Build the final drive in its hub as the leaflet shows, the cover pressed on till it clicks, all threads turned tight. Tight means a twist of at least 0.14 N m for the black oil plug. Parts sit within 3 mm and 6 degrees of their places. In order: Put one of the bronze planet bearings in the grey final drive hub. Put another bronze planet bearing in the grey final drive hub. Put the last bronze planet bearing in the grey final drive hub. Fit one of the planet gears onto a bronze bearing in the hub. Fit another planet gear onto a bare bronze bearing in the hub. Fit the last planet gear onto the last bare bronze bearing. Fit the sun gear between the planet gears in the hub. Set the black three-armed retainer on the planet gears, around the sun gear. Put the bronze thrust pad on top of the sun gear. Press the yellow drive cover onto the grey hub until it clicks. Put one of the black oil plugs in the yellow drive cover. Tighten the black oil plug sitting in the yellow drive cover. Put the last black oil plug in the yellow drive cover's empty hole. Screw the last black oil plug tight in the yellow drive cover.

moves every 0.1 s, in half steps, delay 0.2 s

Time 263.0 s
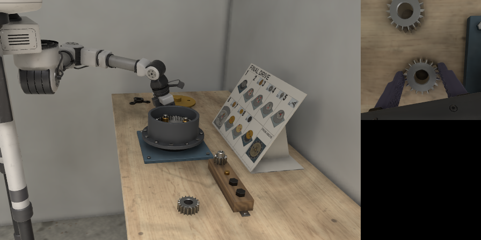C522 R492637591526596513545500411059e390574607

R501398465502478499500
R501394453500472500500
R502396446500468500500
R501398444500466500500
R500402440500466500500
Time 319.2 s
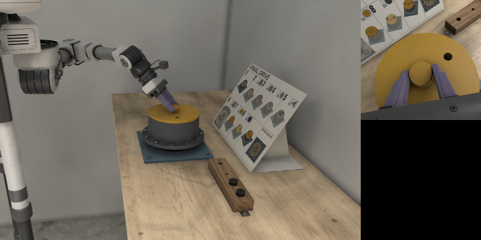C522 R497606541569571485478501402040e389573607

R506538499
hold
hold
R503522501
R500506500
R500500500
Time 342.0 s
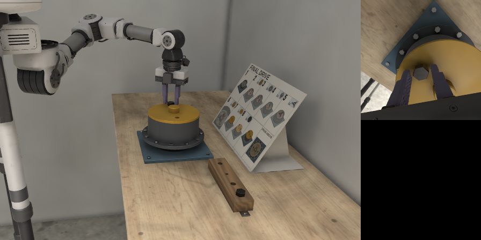C522 R493607555500600500598500483034e415545598

R500500500500470500500e501518506
hold
R499500498500500500479
R500500500
hold
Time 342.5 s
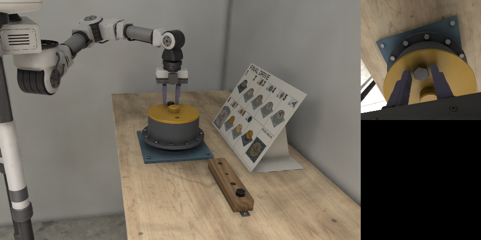C522 R493606555500600500599500515034e415548599

hold
R500500500500508500500
R500500500500544500500
R500500500500586500500
R500500500500612500500
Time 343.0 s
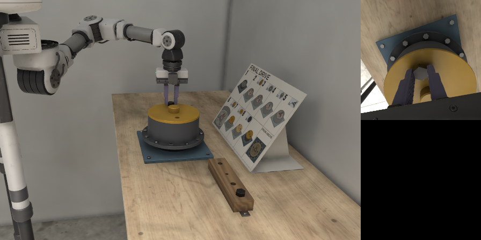C522 R493606555500600500600500496023e415548599

R500500500500616500500
R500500500500616500500
R500500500500618500500e507534505
R500500500500618500500
R500500500500618500500
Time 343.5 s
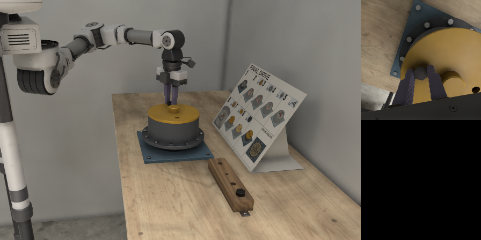C522 R493606555500600500551500414023e416556601

R500500500500618500500
R502500499500618500500
R502500499501618502500
R502500499501618502500e500496500
R502500499500616500500
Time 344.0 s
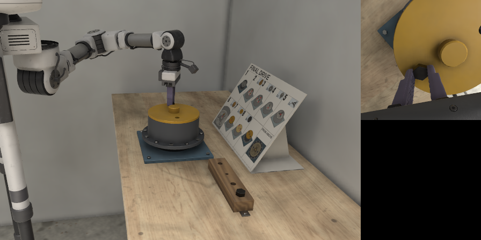C522 R493606555500600500463500407023e417562601

R501500497500616500500
R501500497498618501500
R501500497498618501500e502496499
R499500498500618500500e496480498
R499500498501618502500
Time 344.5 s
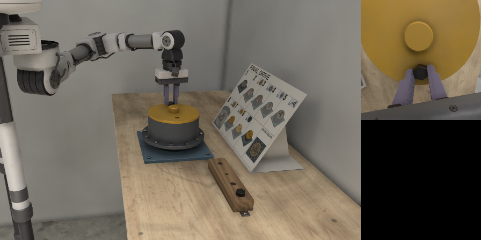C522 R493606555500600500402500481023e418563602

R499500498501618502500
R499500498501618502500e504504500
R499500498499618503500e497486499
R499500498499618503500
R499500498501618502500
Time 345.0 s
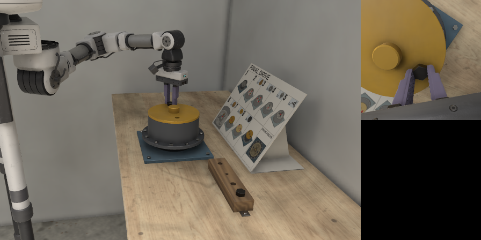C522 R493607555501600500431500573023e417561601

R499500498501618502500
R499500498501618502500
R499500498501610502511
R499500498501574502500
R499500498500532500500
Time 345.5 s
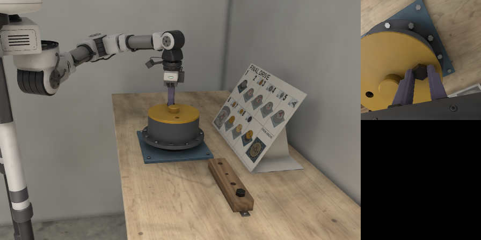C522 R493607555500600500524500597023e418565602

hold
hold
R498500501501500502500
hold
hold
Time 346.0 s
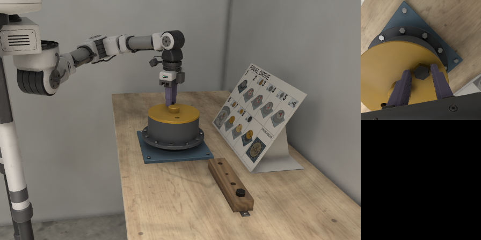C522 R493607555500600500537500593034e419566602

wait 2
R501500502500454500500
R500500500500410500500
R500500500500384500500
R500500500500384500500
R501500502502382499500
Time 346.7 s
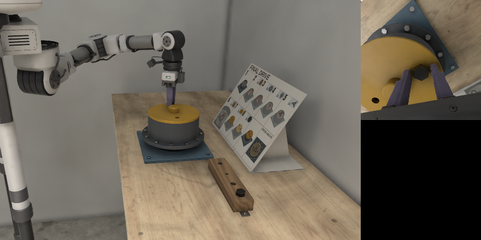C522 R493607555500600500500500600034e418563601

R500500500502382499500
R499500498499384498500
R500500500499384498500
R500500500500382500500
R500498500500382500500
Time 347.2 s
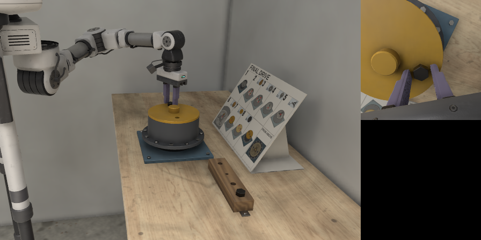C522 R493607555500600500416500554034e416557601

R500500500500382500500
R500500500500382500500
R500500500500382500500
R500500500501384497500
R500500500502384499500
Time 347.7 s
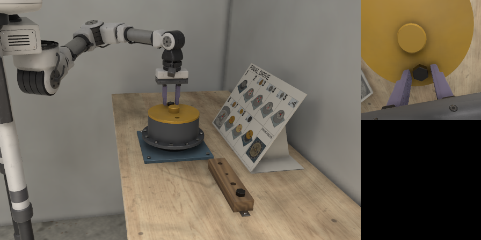C522 R493607555500600500410500457034e415549599

R500500500500384500500e497478495
R500500500500382500500e501504502
R500500500499382498500
R500500500500382500500e499506503
R500500500500382500500e501502502
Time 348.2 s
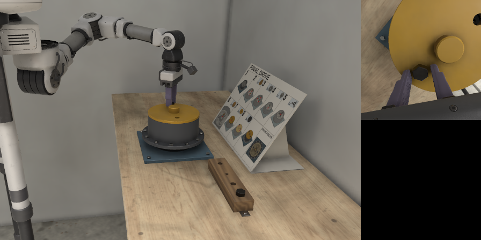C522 R493607555500600500488500401034e415546598

R500500500500384500500
R500500500502384499500e500502500
R500500500502382499500e500502500
R500500500500382500500e500502500
R501500502500382500500e501504502
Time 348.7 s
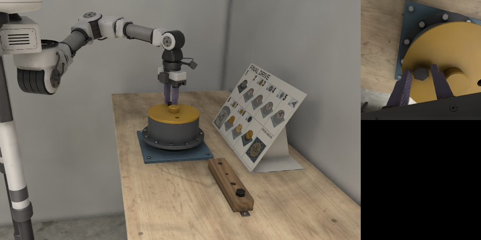C522 R493607555500600500577500436034e415546598

R500500500500390500500
R500500500500428500500
R500500500500468500500
hold
R500500500500500500479
